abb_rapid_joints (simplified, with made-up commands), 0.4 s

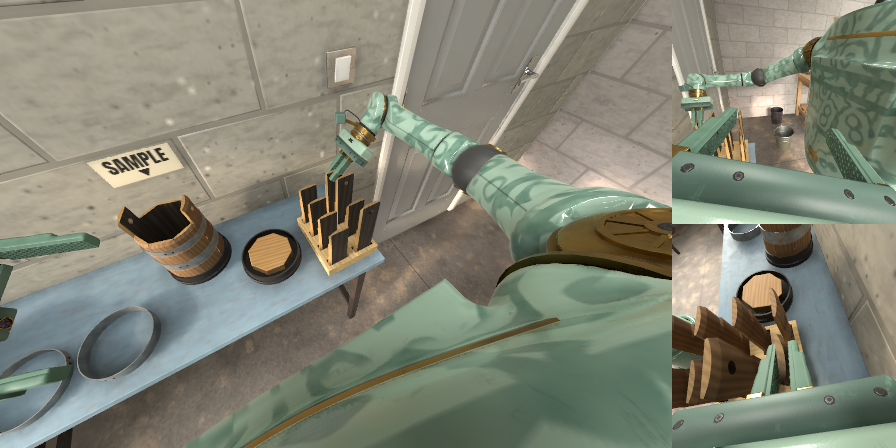R joints 59 41 -47 58 -109 104 -118, 550 -275 191, -1 71 -71, 100 0 0, 12. L joints 23 61 -15 126 -56 80 -99, 294 151 417, -27 -96 -7, -94 28 -19, 110. Torso joints 399. Base. Head -30 53. Camera 110 -37 627, 52 -30 -80, -50 -87 0
T_ROB_R: MoveAbsJ [58.9,41.1,-46.6,58.0,-109.0,103.8,-117.5], v10, fine, tool0;
T_ROB_R: g_MoveTo 12.1;
T_ROB_L: MoveAbsJ [23.3,60.5,-14.7,126.3,-56.2,80.2,-99.1], v10, fine, tool0;
T_ROB_L: g_MoveTo 110.0;
Set_torso [399.5];
Set_base [0.0,0.0,0.0];
Set_head [-29.7,53.4];

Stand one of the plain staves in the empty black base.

T_ROB_R: MoveAbsJ [59.8,39.0,-41.3,62.4,-113.0,100.1,-102.5], v150, fine, tool0;
T_ROB_R: g_MoveTo 8.6;
T_ROB_L: MoveAbsJ [23.3,60.5,-14.6,126.3,-56.2,80.2,-99.1], v10, fine, tool0;
